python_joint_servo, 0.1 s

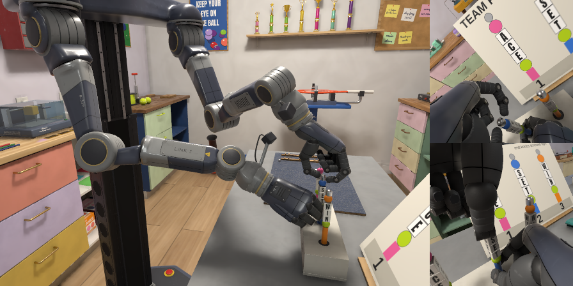R joints -7 30 -39 56 -29 -26 110, 632 87 77, 38 65 -66, 91 -40 14, 0, tips 15 36 124, 16 56 125, 6 45 63, -10 43 56, -22 41 51. L joints -12 43 -13 66 -19 -83 49, 630 91 157, 1 0 -100, -89 -45 -1, 2, tips 7 -34 107, 28 -57 109, 7 -45 78, -10 -41 70, -21 -39 63. Torso joints 667. Base. Camera 826 -493 412, -64 72 -28, 75 66 -2
right.servo_j([-0.128, 0.518, -0.675, 0.976, -0.511, -0.450, 1.913])
right.gripper.move(0.000)
right.move_thumb(0.015, 0.036, 0.124)
right.move_index(0.016, 0.056, 0.125)
right.move_middle(0.006, 0.045, 0.063)
right.move_ring(-0.010, 0.043, 0.056)
right.move_little(-0.022, 0.041, 0.051)
left.servo_j([-0.216, 0.743, -0.227, 1.158, -0.339, -1.453, 0.853])
left.gripper.move(0.002)
left.move_thumb(0.007, -0.034, 0.107)
left.move_index(0.028, -0.057, 0.109)
left.move_middle(0.007, -0.045, 0.078)
left.move_ring(-0.010, -0.041, 0.070)
left.move_little(-0.021, -0.039, 0.063)
torso.move(0.667)
base.move(0.000, 0.000, 0.000)

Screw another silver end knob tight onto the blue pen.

right.servo_j([-0.126, 0.516, -0.676, 0.980, -0.510, -0.450, 1.911])
right.move_thumb(0.016, 0.051, 0.118)
right.move_index(0.019, 0.039, 0.118)
right.move_little(-0.021, 0.040, 0.052)
left.gripper.move(0.006)
left.move_thumb(0.015, -0.031, 0.107)
left.move_index(0.021, -0.061, 0.109)
left.move_little(-0.021, -0.039, 0.062)
